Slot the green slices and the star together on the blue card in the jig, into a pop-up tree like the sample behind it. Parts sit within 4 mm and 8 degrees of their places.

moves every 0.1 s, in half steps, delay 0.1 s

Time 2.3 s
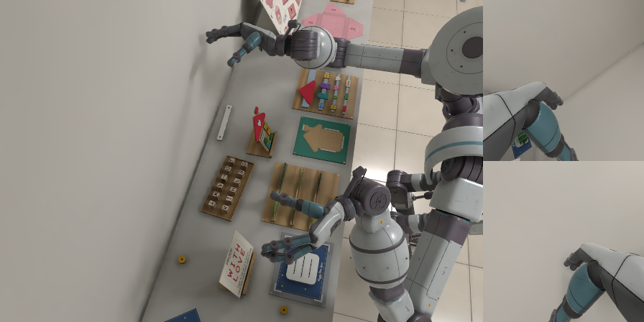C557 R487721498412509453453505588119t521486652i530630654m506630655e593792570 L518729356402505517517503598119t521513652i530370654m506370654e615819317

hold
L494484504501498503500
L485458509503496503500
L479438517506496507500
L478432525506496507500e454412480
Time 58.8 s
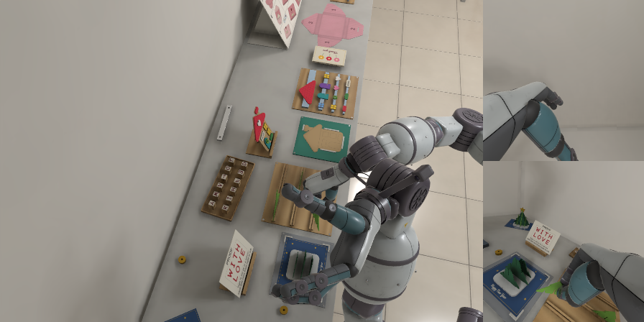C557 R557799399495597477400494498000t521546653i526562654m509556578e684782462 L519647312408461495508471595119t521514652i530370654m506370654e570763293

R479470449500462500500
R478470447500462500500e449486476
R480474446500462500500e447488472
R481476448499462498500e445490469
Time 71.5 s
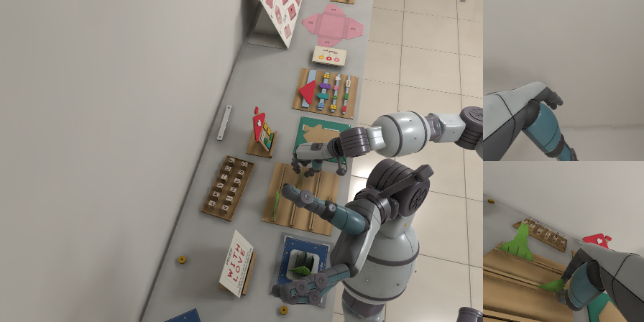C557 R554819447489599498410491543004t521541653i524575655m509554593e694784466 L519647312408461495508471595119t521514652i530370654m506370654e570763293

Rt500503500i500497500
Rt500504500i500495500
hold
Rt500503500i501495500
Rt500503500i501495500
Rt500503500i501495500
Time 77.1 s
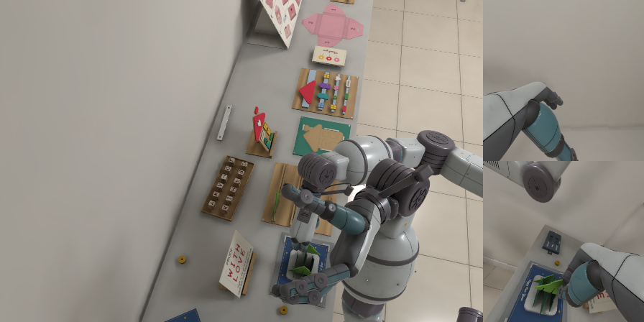C557 R546801370502599489456491411000t522548652i525564655m509556578e652782441 L519647312408461495508471595119t521514652i530370654m506370654e570763293

R502500499
R503502498499500503500
R504504500500500504500
R503506501
R500508500
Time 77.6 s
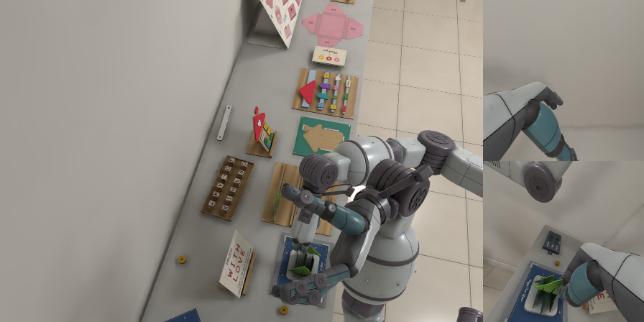C557 R546801370500599490456491411000t522548652i525564655m509556578e653783441 L519647312408461495508471595119t521514652i530370654m506370654e570763293

R500512500
R500512500
R500512500e504500502
R500512500
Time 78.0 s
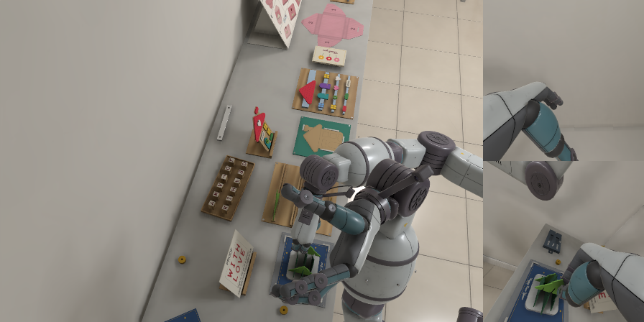C557 R546803370500599490456491411000t522548652i525564655m509556578e653784441 L518647312408461495508471595119t521514652i530370654m506370654e570763293

R500512500
R500514500
R500514500
R500512500
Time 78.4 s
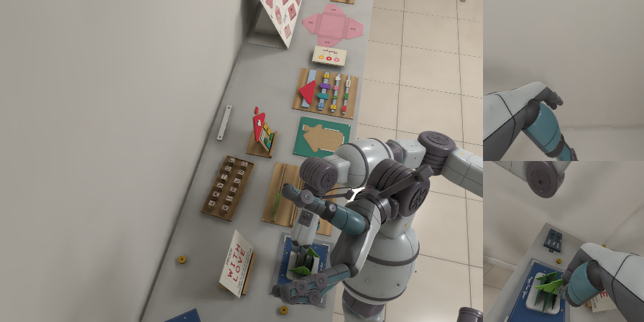C557 R546806370500599490456491411000t522548652i525564655m509556578e654785441 L519647312408461495508471595119t521514652i530370654m506370654e570763293

R500510500
R500510500
R500512500
R500512500
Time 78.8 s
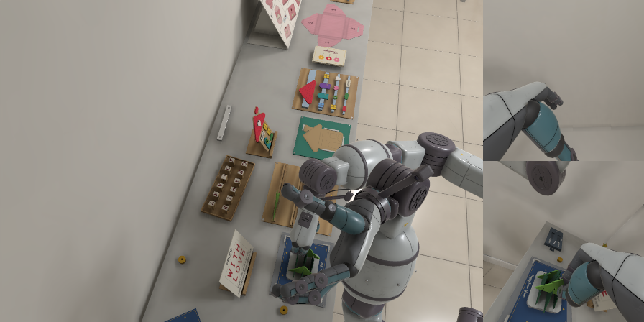C557 R546808370500599490456491411000t522548652i525564655m509556578e654786441 L519647312408460495508471595119t521514652i530370654m506370654e570763293

R500512500
R500512500
R500512500
R500514500
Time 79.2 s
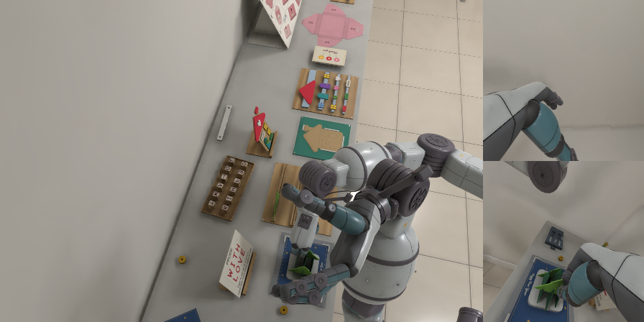C557 R546811370500599490456491411000t522548652i525564655m509556578e654787441 L519647312408461495508471595119t521514652i530370654m506370654e570763293

R500514500
R500512500
R500510500
R500512500
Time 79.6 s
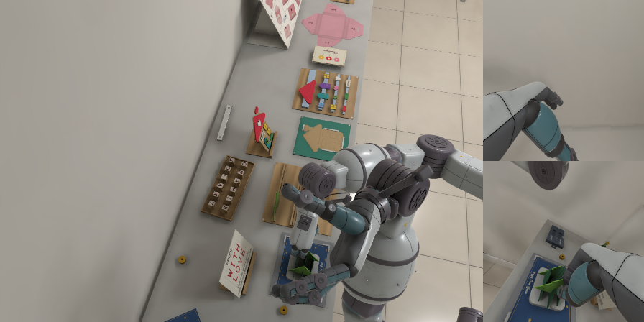C557 R546813370500599490456491411000t522548652i525564655m509556578e655789441 L519647312408461495508471595119t521514652i530370654m506370654e570763293

R500512500
R500510500
hold
hold
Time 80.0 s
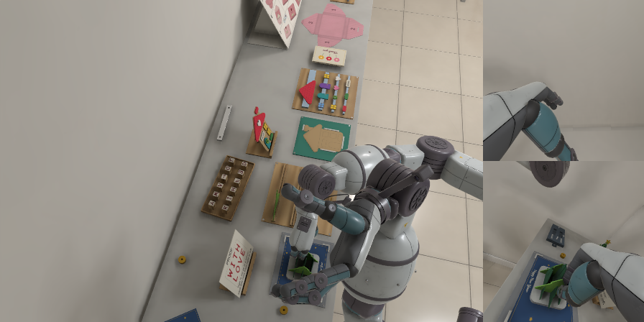C557 R546815370500599490456491411000t522548652i525564655m509556578e655790441 L519647312408461495508471595119t521514652i530370654m506370654e570763293

hold
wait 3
Rt502506498i501494498
R500502500t499500500i500499500
Rt500499500i500501500
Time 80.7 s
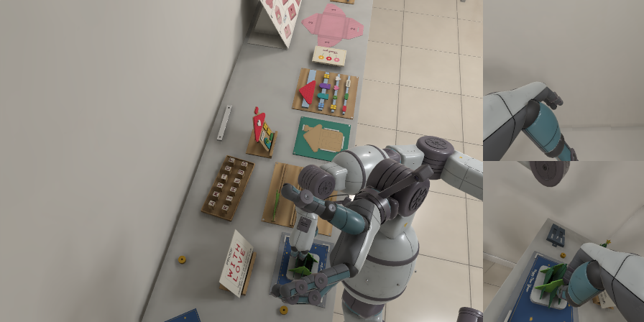C557 R546816370500599490456491411000t522547653i525565655m509556578e655790441 L519647312408461495508471595119t521514652i530370654m506370654e570763293

R500504500
Rt501500500i500501500
Rt501499500i500501500
Rt501497500i500503500
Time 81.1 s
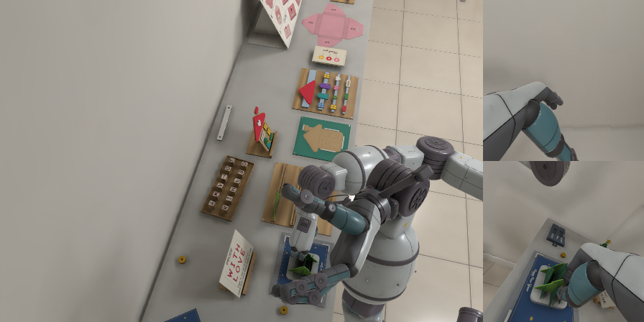C557 R546816370500599490456491411000t522546653i525567655m509556578e655790441 L519647312408461495508471595119t521514652i530370654m506370654e570763293

Rt500496500i499503499
Rt500498500
Ri500501500
R500498500
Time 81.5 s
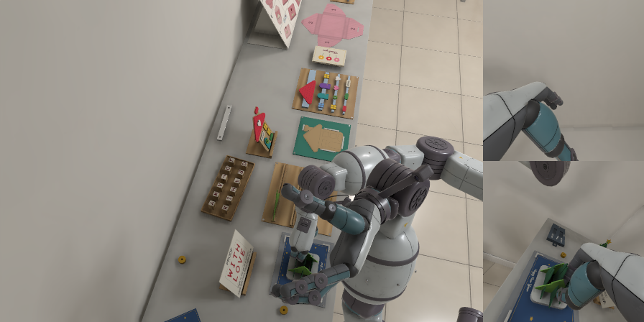C557 R546816370500599490456491411000t522543653i525569654m509556578e655790441 L519647312408461495508471595119t521514652i530370654m506370654e570763293

R500484500e498486504
R500466500e496478505
R501440502m500500501e492468503
R500428500i499503500m500500502e491464501
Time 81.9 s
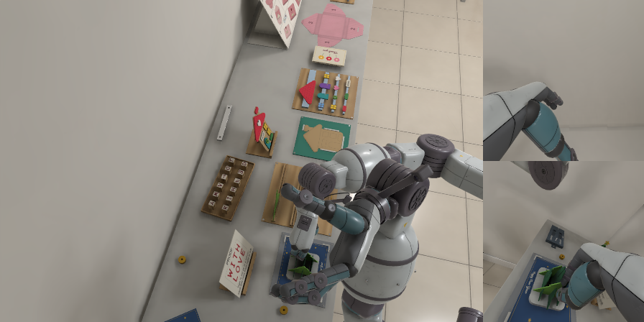C557 R546812370500599490456491411000t522543653i525569655m509556578e655788442 L518647312408461495508471595119t521514652i530370654m506370654e570764293

R500426500505508504500m500499505e496456509
R499438503510518505500t500501500m500499507
R496452509515526509500m500496508
R492464514516530511500m500499508
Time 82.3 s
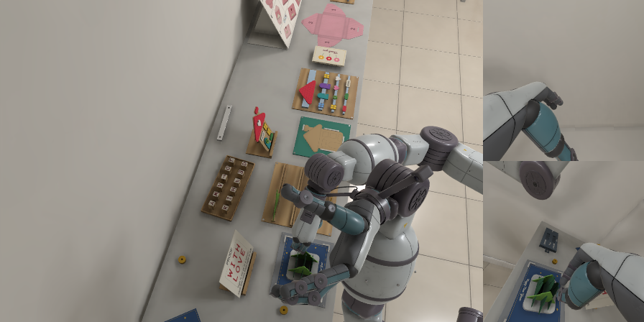C557 R546798371497600494449494414000t522543653i524572655m509555585e654780443 L518647312408461495508471595119t521514652i530370654m506370654e570764293

R488476519517532513500m500500507
R486480523517532513500
R486484526520532513500
R486490526519532512500
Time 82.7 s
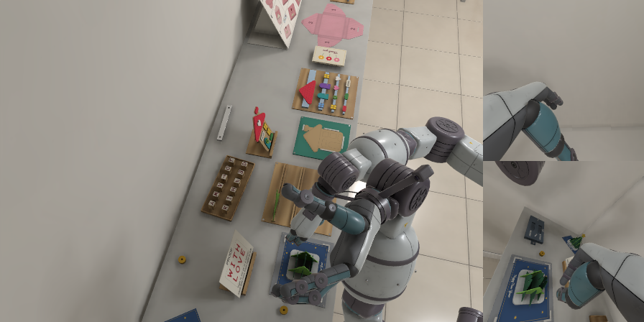C557 R543793375489599508432499427000t522544653i524572655m509554593e657773447 L519647312408460495508471595119t521514652i530370654m506370654e570763293

R486490526519532512500e504466507
R485494529519532512500
R483492530520532513500
R484498527519532512500
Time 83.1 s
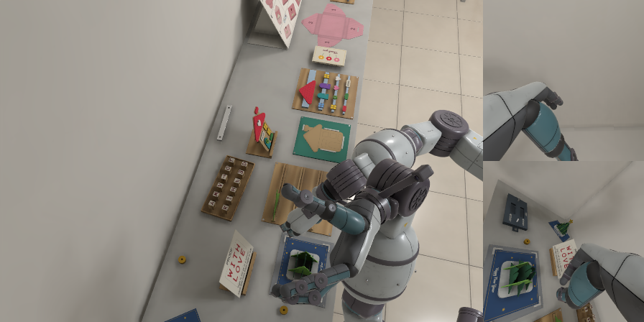C557 R539791383485595527415501447000t522544653i524572655m509554593e657766448 L519647312408460495508471595119t521514652i530370654m506370654e570763293

R483498525521532510500
R484500527521532510500
R482500528522532512500
R482500528520532513500e484482486
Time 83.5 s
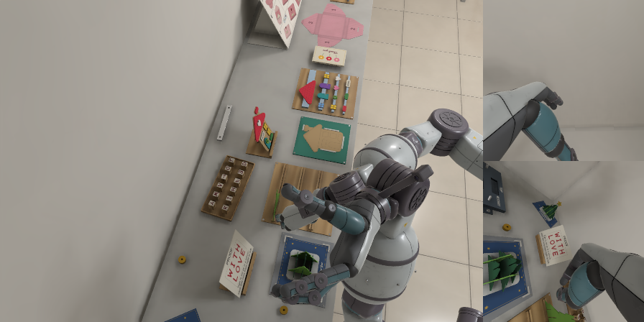C557 R536791388486590541406501465000t522544653i524572655m509554593e656763447 L518647312408461495508471595119t521514652i530370654m506370654e570763293

R481504526520532513500
R482506528521532510500
R482508528521532510500
R479506527521532510500
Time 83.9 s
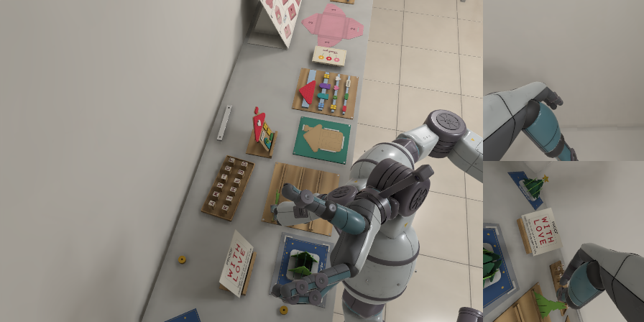C557 R532791396490582557401495490000t522544653i524572655m509554593e650760442 L519647312408461495508471595119t521514652i530370654m506370654e570763293

R481510529521532510500
R481512526521532510500
R482516528522532512500e469498465
R481516526522532512500e465498460
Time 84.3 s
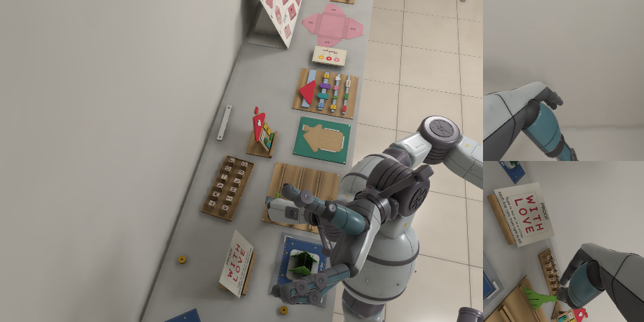C557 R529793402498573569401487511000t522544653i524572655m509554593e644760435 L519647312408461495508471595119t521514652i530370654m506370654e570763293

R481520526519532512500e463504457
R483522522518530510500
R490518514513520506500
hold
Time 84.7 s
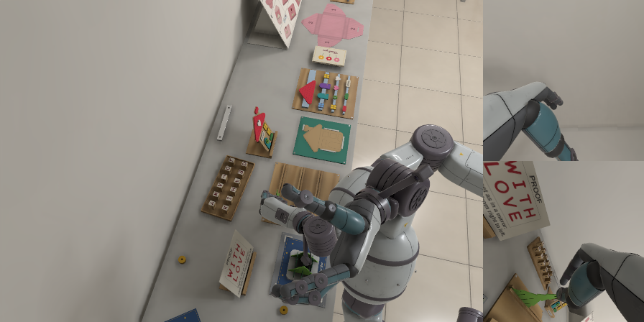C557 R526796407507564576406478528000t522544653i524572655m509554593e638761428 L518647312408461495508470595119t521514652i530370654m506370654e570763293

hold
hold
hold
hold
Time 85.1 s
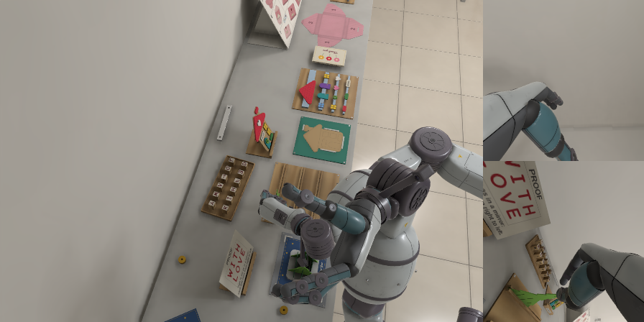C557 R526796407508564577407478528000t522544653i524572655m509554593e638761428 L519647312408460495508471595119t521514652i530370654m506370654e570763293

hold
hold
hold
R502514515t500497500i500503500
R505530530501502497500
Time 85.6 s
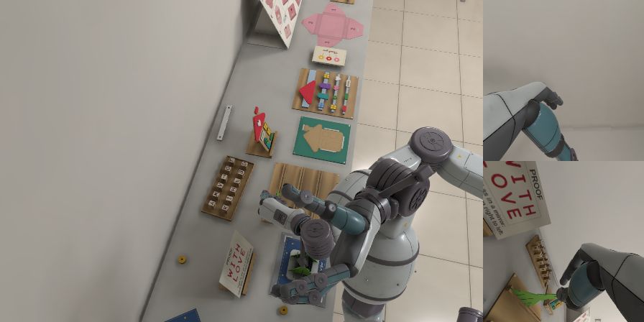C557 R526797407508564577407478528000t522543653i524573655m509554593e638762428 L519647312408460495508471595119t521514652i530370654m506370654e570763293

R508540542
R510536541
R510530534
R506522525e511504514
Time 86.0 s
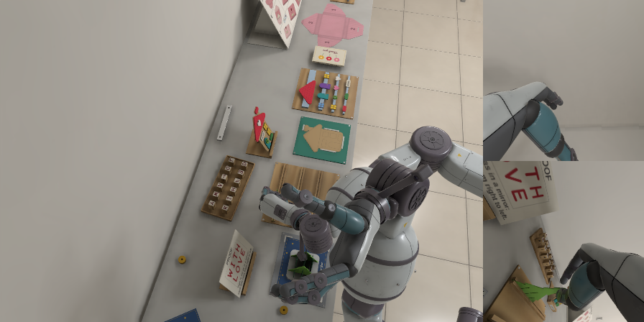C557 R528804416510563577407479529004t522541653i524575655m509554593e641766432 L518647312408461495508471595119t521514652i530370654m506370654e570763293

R503510512
hold
R500500500
hold
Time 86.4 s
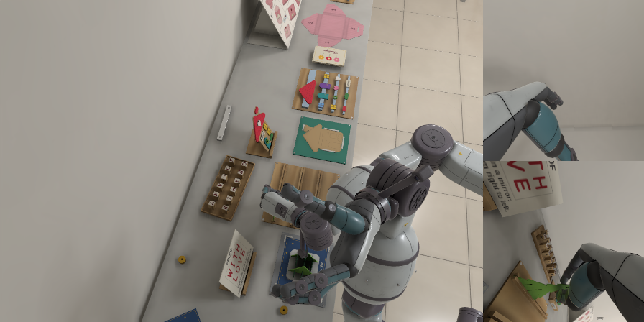C557 R528805417509563577407479529004t522541653i524575655m509554593e642766433 L519647312408461495508471595119t521514652i530370654m506370654e570763293

hold
Rt500502500i500498500
Rt500504500i500496500
hold
Rt500503500i501496500
Rt500503500i501496500
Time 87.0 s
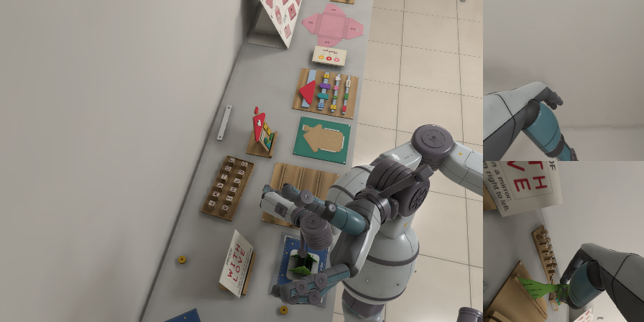C557 R528806417509563577407479529000t522544653i524572655m509554593e642766433 L519647312408461495508471595119t521514652i530370654m506370654e570763293

Ri501496500
Rt500503500i500496500
Rt500503500i500496500
Rt500501500i500498500
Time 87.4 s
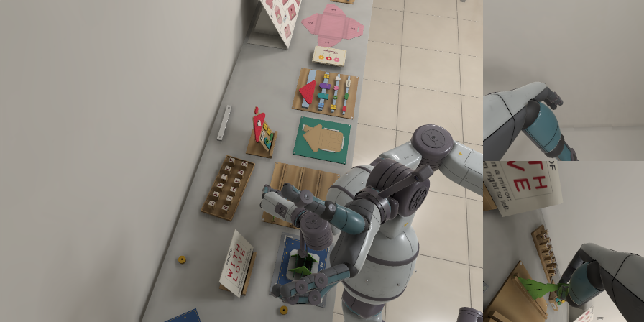C557 R528806417509563577407479529000t522547653i525568655m509554593e642766433 L519647312408461495508471595119t521514652i530370654m506370654e570763293

Rt500503499i501495498m500500499
Rt501509497i502491496m500500496
Rt501513495i502487495
Rm500500496
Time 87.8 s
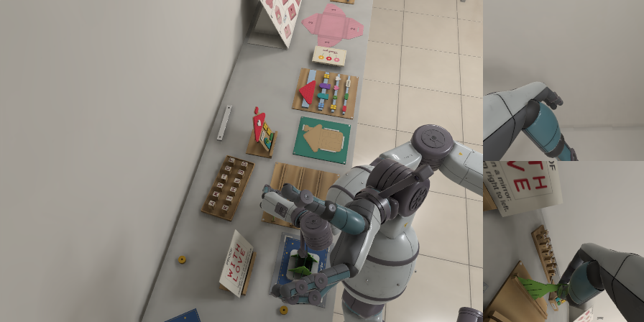C557 R528806417509563577407479529000t522548653i525565654m509554590e642766433 L519647312408461495508471595119t521514652i530370654m506370654e570763293

R500498500m500500496
R500490500m500500496
R500480500t502512496m500500496
R502468499500496500500m500500496
